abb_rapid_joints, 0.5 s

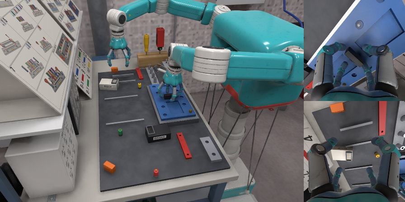R joints 94 49 -88 70 -76 83 96, 574 -249 136, 2 0 -100, -53 84 -1, 100, tips 0 -57 123, 57 0 123, 0 57 123, -57 0 123. L joints 99 27 -90 106 -91 70 8, 376 0 65, 10 -4 -99, 0 -100 4, 53, tips 0 33 123, 34 0 123, 0 -33 123, -34 0 123. Torso joints 458. Base. Camera 625 780 636, -17 -79 -60, -98 21 1
T_ROB_R: MoveAbsJ [94.4,49.2,-87.7,69.8,-76.2,83.1,95.9], vmax, fine, tool0;
T_ROB_R: g_MoveTo 100.2;
T_ROB_R: Set_thumb [0.0,-56.9,123.2];
T_ROB_R: Set_index [56.7,0.0,122.9];
T_ROB_R: Set_middle [0.0,56.7,122.9];
T_ROB_R: Set_ring [-56.7,0.0,122.9];
T_ROB_L: MoveAbsJ [98.6,27.2,-89.9,105.6,-90.7,70.4,8.1], vmax, fine, tool0;
T_ROB_L: g_MoveTo 53.0;
T_ROB_L: Set_thumb [0.0,33.2,122.7];
T_ROB_L: Set_index [34.1,0.0,123.3];
T_ROB_L: Set_middle [0.0,-33.2,123.0];
T_ROB_L: Set_ring [-34.2,0.0,123.1];
Set_torso [457.9];
Set_base [0.0,0.0,0.0];

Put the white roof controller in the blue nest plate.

T_ROB_R: MoveAbsJ [91.6,27.7,-87.7,34.1,-76.8,82.4,84.1], vmax, fine, tool0;
T_ROB_R: g_MoveTo 100.6;
T_ROB_R: Set_thumb [0.0,-57.1,123.2];
T_ROB_R: Set_index [56.3,0.0,123.7];
T_ROB_R: Set_middle [0.0,56.4,123.6];
T_ROB_R: Set_ring [-56.3,0.0,123.7];
T_ROB_L: g_MoveTo 52.8;
T_ROB_L: Set_thumb [0.0,32.9,123.4];
T_ROB_L: Set_index [34.4,0.0,123.1];
T_ROB_L: Set_middle [0.0,-33.4,123.0];
T_ROB_L: Set_ring [-33.5,0.0,123.1];
Set_base [0.1,0.0,0.0];
